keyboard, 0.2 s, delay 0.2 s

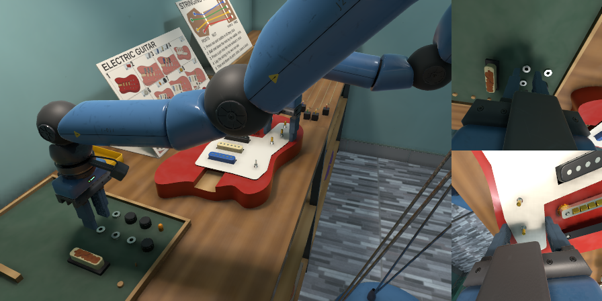R 133 468 791, 0 100 0, -82 0 57, 69. L -292 476 486, 0 100 0, 40 0 92, 27. Base. Camera 529, -2 55 83, 100 4 0

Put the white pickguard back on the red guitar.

R> z15
